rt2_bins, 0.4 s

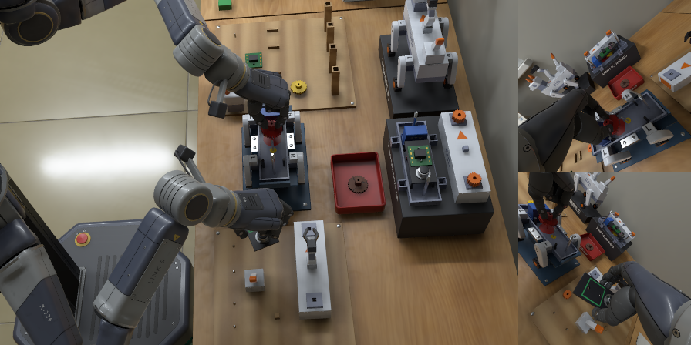R 490 -156 144, 0 0 -100, 94 34 0, 44, tips 15 15 125, 23 73 125, 6 74 125, -10 41 59, -22 41 54. L 519 73 137, 1 1 -100, -100 0 -1, 2, tips 15 -35 124, 16 -58 126, 7 -46 63, -10 -43 56, -22 -42 51. Base. Camera 544 -688 1181, -4 53 -85, 100 -3 -7

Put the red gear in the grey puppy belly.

0 128 128 128 128 128 128 178 128 128 128 128 128 128 128 128 128 128 128 128 128 128 128 128 128 108 129 127 128 255 128 128 128 128 128 128 128 128 128 128 128 128 128 128 128 128 128 128
